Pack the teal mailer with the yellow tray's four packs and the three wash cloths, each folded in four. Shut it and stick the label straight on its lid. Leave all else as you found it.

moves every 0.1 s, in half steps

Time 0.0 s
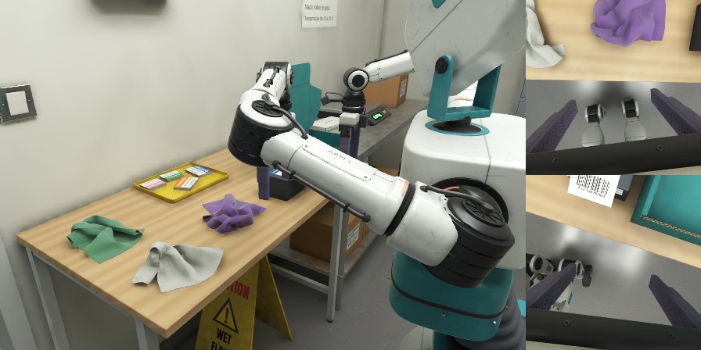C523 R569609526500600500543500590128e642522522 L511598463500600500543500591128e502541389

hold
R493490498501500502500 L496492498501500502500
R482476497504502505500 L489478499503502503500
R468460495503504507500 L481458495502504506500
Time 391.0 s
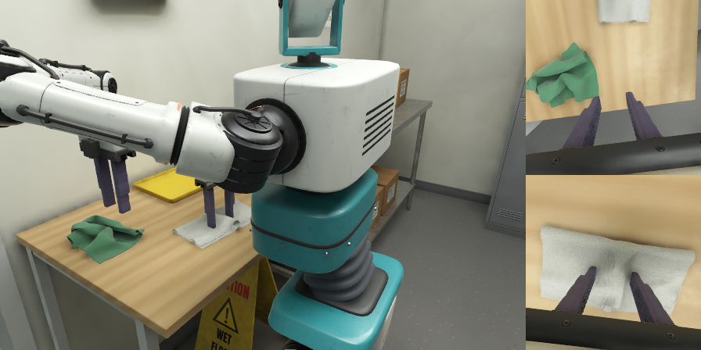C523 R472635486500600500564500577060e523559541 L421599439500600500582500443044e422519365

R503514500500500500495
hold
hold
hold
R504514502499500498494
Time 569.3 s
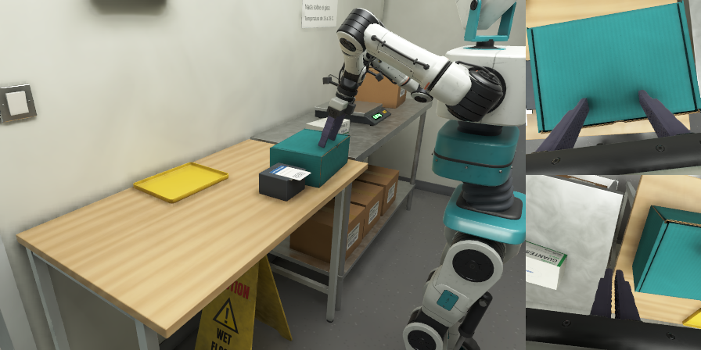C523 R578592632467593519449500414006e663567631 L560606579474595516552500586087e563508502

R498500501500500500504
R500500500500500500504
R500500500500500500504
R500500500500500500504
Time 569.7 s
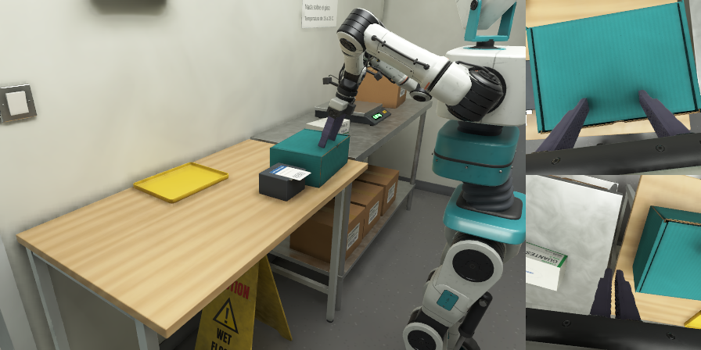C523 R577592632468593519449500414006e663567631 L560606579474595516552500586087e563508502

R501500502500500500497
hold
hold
hold
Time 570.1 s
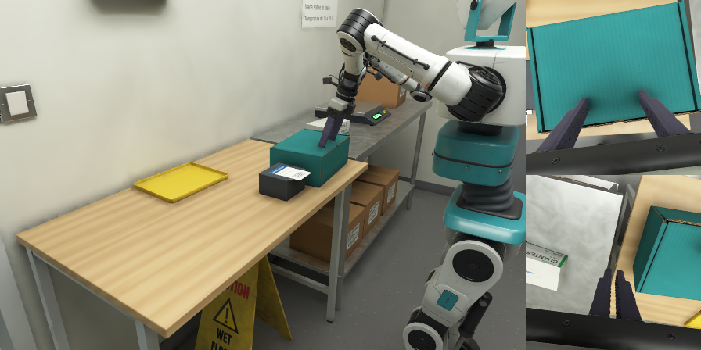C523 R577592632468593519449500414003e663567631 L560606579474595516552500586088e563508502

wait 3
L500502500
L500504500
L500506500
hold
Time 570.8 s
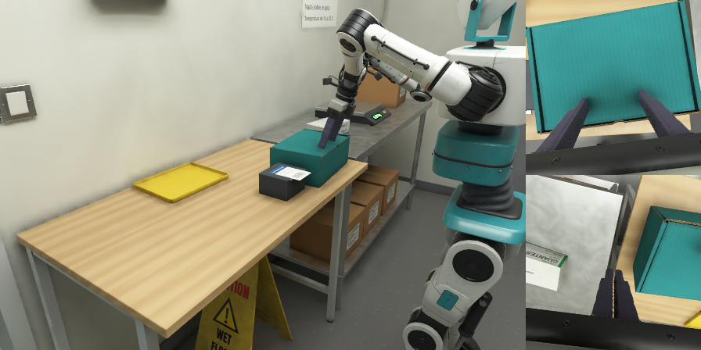C523 R577592632468593519449500414003e663567631 L560607579474595516552500586088e563509502

L500504500
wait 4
L500504500
hold
L500506500
L500508500
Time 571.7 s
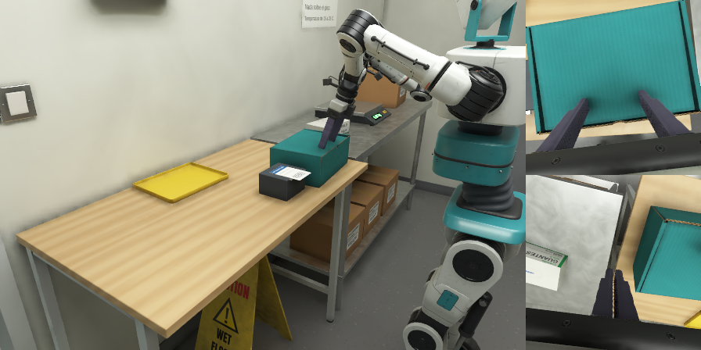C523 R578592632468593519449500414003e663567631 L560607579474595516552500586088e563509503

L500508500500500500500
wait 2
L500488500500500500480
L499470496500502503467
L488458482494508512500
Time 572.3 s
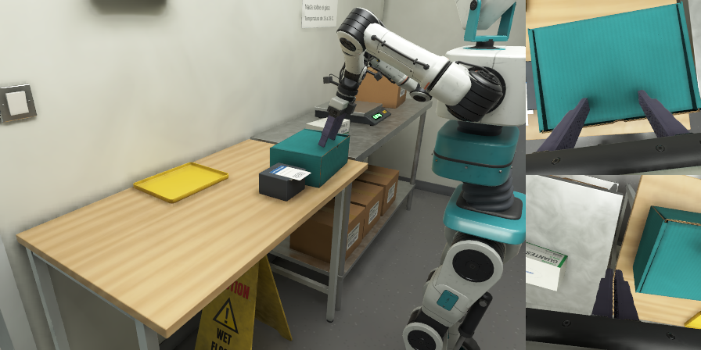C523 R577592632468593519449500414003e663567631 L560604578473595516552501585075e563507502

L481460467490514523474
L476468460488518527500e521456488
L475476459488518527495e521460488
L475480459488518527500e520466489
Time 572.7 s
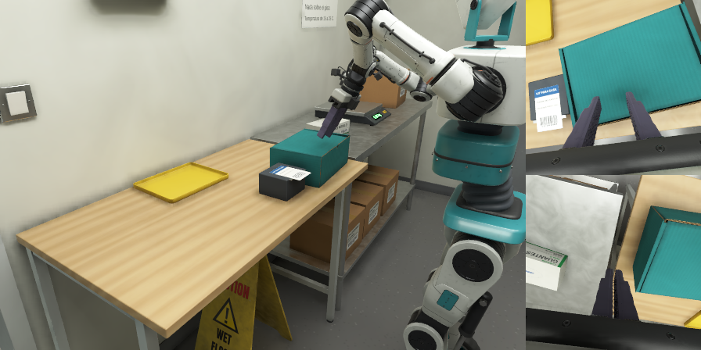C523 R577592632468593519449500414003e663567631 L555597570457589514561517577044e567499499

L476482458488518527495
L476486458488518527500
L479490458488518527496
L479496455488518527500
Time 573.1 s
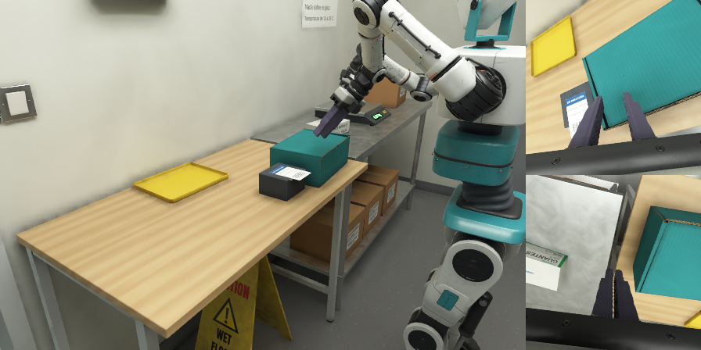C523 R577592632468593519449500414003e663567631 L550594561441580514565537566035e570493496

L479498455490518529497e510492500
L480504452488516530500e496506501
L481510451487516528500e484518503
L482514453488518527500e472530500
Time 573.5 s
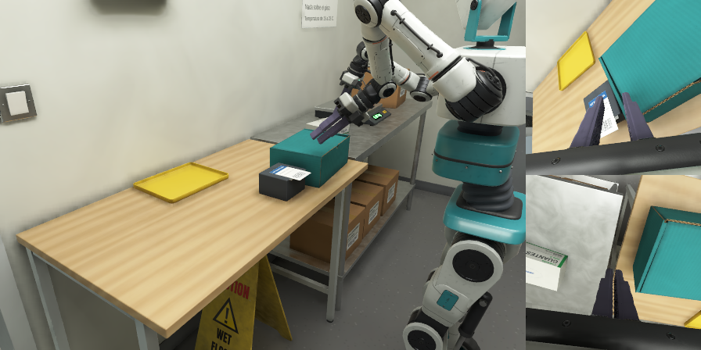C523 R577592632468593519449500414003e663567631 L545594550427566517563556553032e570494496

L484516451488518527496e463542499
L484518451488518527500e460552501
L484520451488518527500e461558503
L487520454490518529500e469560509
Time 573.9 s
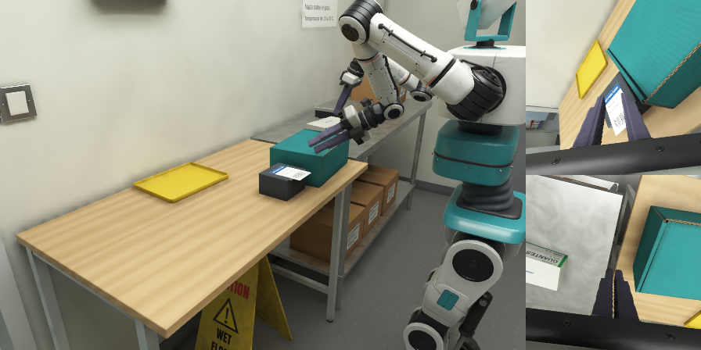C523 R577592632468593519449500414003e663567631 L542598540418552523556573539028e561504496

L489522458490518529496e473564514
L491522463488518527500e464582500
L493524469488518527500e442616462
L495526471488518527500e436640426
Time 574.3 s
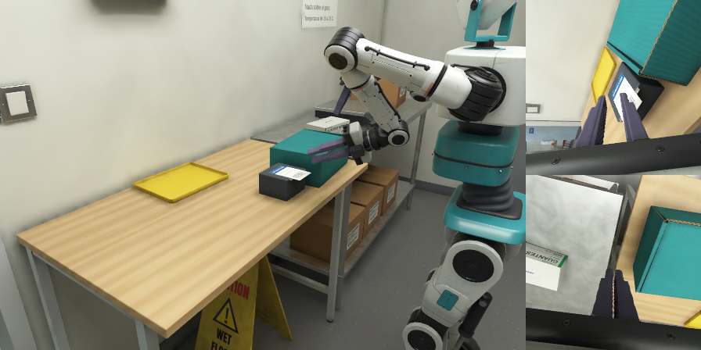C523 R578592632468593519449500414003e663567631 L540603532412536532544586525024e552523493

L497528474490518526500e447646399
L507528489493518521500e467656363
R500500500 L502518486495512519500e493640357
L493512482495510522500e507584407
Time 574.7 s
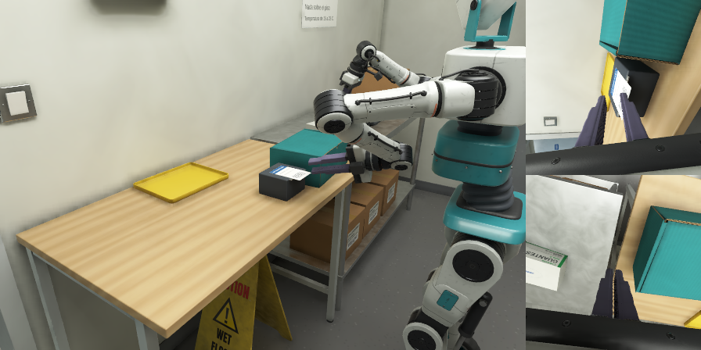C523 R577592632468593519449500414003e663567631 L540609527411524539532594515024e544555467

L497516487493514523500e510542461
L502526490490518526497e508532478
L502528490488520527500e510530477
L498526494490520526500e508522481
